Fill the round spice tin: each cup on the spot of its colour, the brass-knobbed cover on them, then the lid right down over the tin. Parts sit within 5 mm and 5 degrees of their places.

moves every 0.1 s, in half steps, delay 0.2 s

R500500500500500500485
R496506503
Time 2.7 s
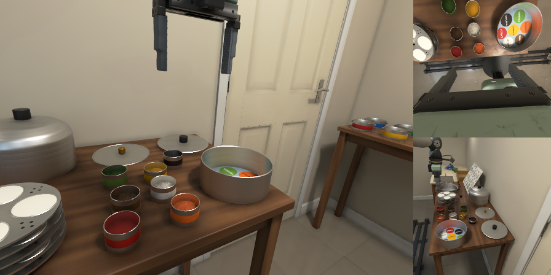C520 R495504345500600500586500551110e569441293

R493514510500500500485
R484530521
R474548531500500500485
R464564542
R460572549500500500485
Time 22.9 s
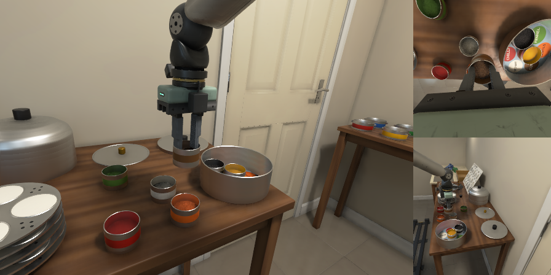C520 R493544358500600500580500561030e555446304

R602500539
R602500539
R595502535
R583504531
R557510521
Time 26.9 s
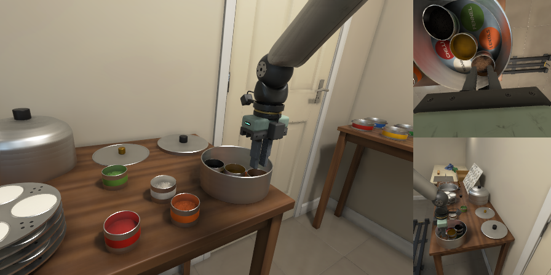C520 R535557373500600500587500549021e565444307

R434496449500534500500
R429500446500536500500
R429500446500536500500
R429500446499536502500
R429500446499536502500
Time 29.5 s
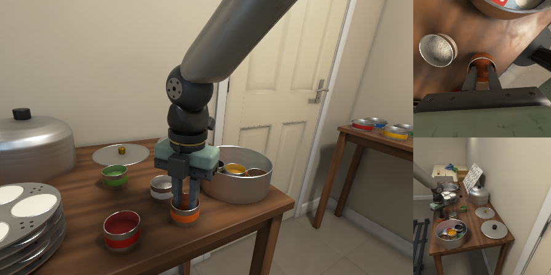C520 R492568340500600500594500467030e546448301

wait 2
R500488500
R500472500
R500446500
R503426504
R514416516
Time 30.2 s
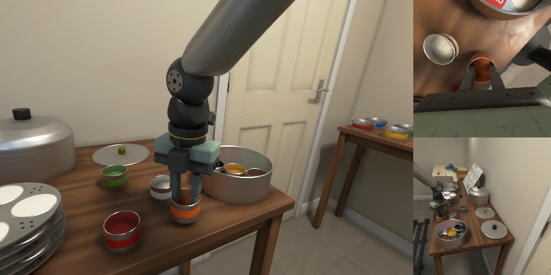C520 R492564340500600500594500467030e548447300

R526420532
R545442551
R559468568
R568488577
R569496578
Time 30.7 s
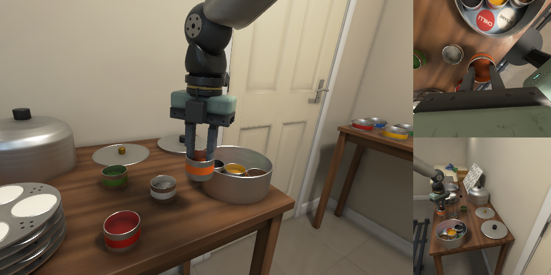C520 R500545349500600500594500467030e560443297

R569500578
R568500577
R568500577
R568502577
R563504572
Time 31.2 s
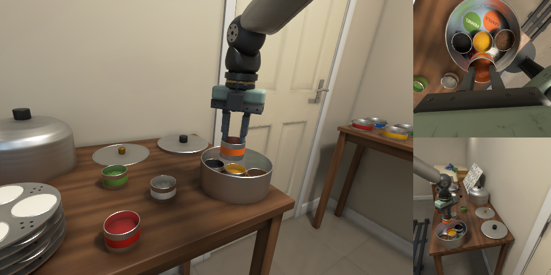C520 R519544371500600500594500467030e563443302

R555506563
R536510542
R520514522
R507510508
hold
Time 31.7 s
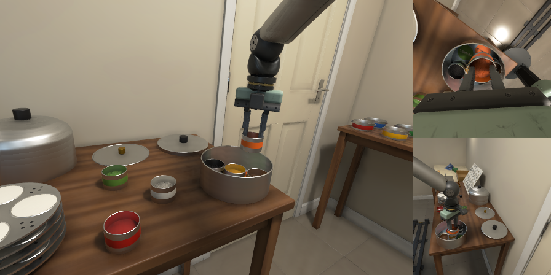C520 R533546386500600500594500467030e561446311

hold
hold
R500510500
R500520500
R502528501
R502530501
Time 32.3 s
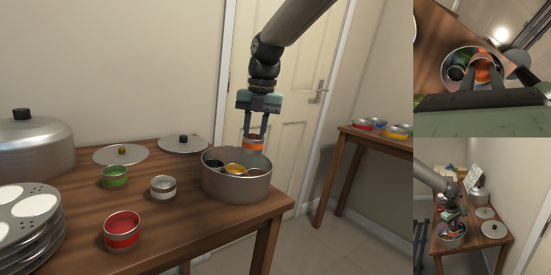C520 R533548387500600500594500467030e560446312

R502532501
R500534500
R500538500
R500542500
R500542500
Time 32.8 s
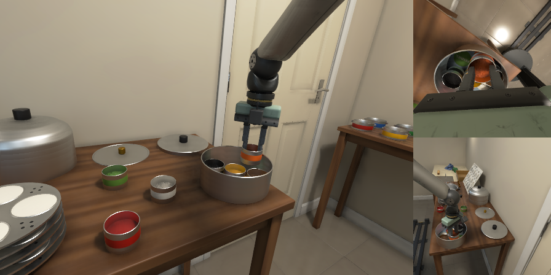C520 R534556387500600500594500467030e558448315

R500536500
R500526500
R500514500
R500506500
R500504500
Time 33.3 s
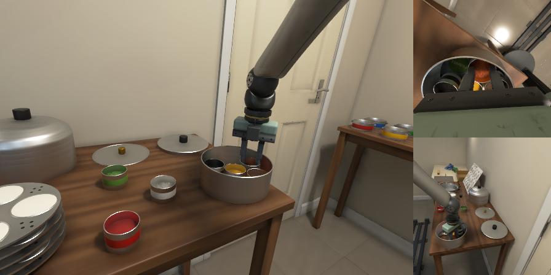C520 R534566387500600500594500467030e554451320

hold
R500502500500500500497
hold
R500502500500500500497
hold
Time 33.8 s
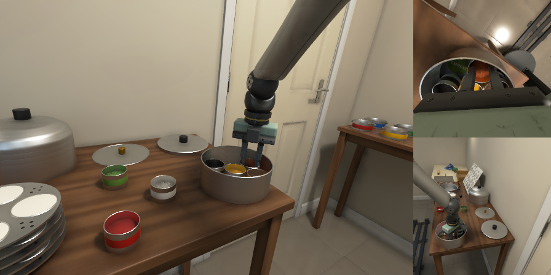C520 R534567387500600500594500467027e554451320

R500500500500500500497
hold
hold
hold
R500486500
R500472500
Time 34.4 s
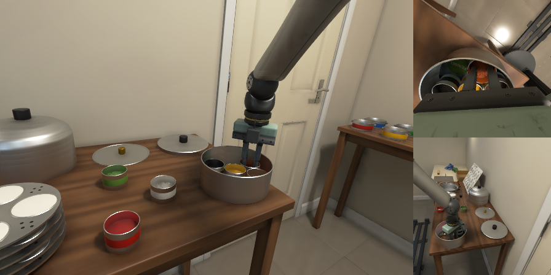C520 R534568387500600500594500467021e554451321

R499452497
R496438495
R482444483
R465464468
R445484450
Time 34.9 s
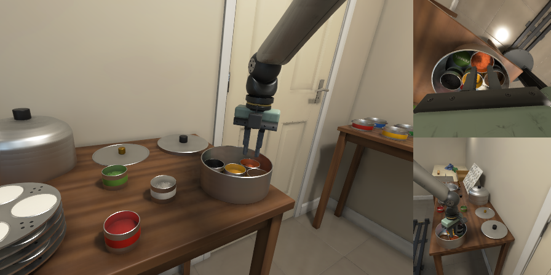C520 R533556386500600500594500467021e557448316

R434496437
R426500431
R425500428
R423500427
R423500427
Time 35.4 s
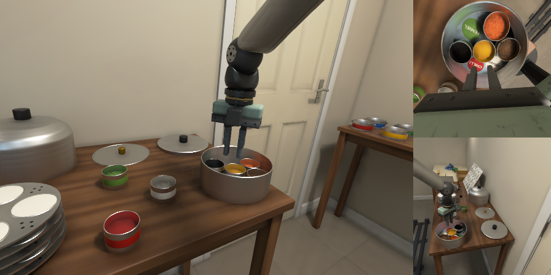C520 R516553371500600500594500467021e558446307

R424500430
R424500430e476504478
R425500428
R423500427
R424500430
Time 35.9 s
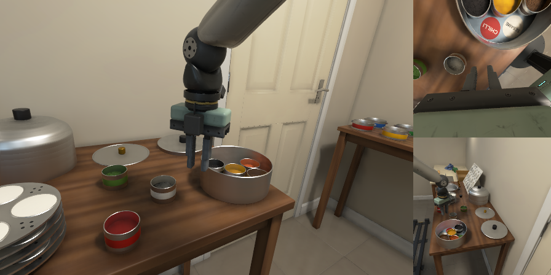C520 R495553351500600500594500467021e553446301

R424502430
R428500432
R430502435
R446514448
R463528464
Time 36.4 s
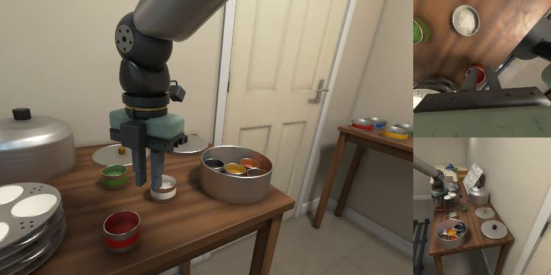C520 R475553332500600500594500467021e545448296

R480530482
R494526494
R502516501
hold
hold
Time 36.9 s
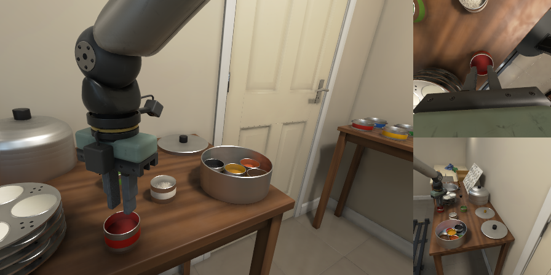C520 R468559325500600500594500467021e538451295

hold
R500512500
R499526502
R499532502
R500530500
R500524500
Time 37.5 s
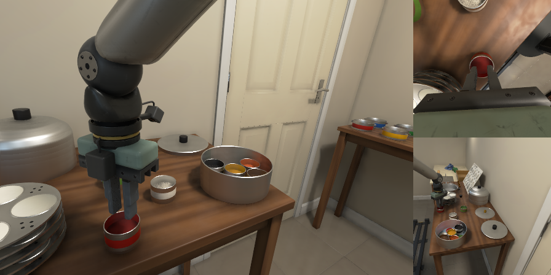C520 R468562325500600500594500467021e536452296

R500516500
R500508500
R501504498500500500511
hold
hold
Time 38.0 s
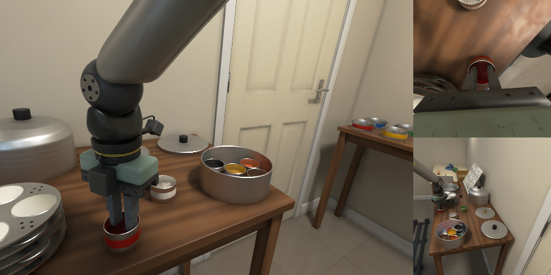C520 R468568325500600500594500467021e533454296

hold
hold
hold
R500488500
R500472500
R500446500
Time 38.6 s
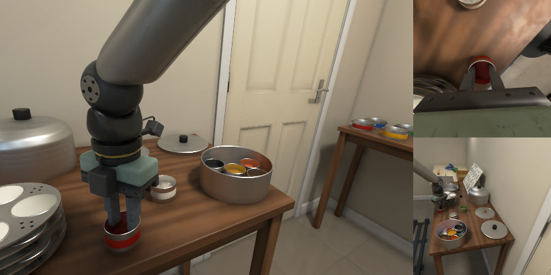C520 R468568325500600500594500467029e533454296

R503424504
R514414516
R529420531
R548442551
R564468564
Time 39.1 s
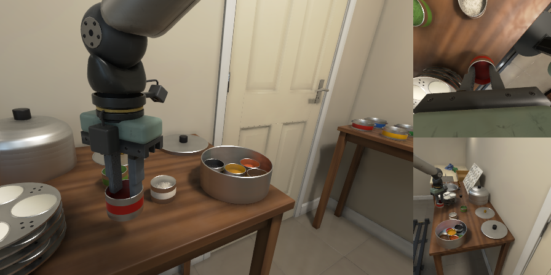C520 R470550328500600500594500467029e541449295

R570488572
R571496574
R573500575
R573500575
R573500575
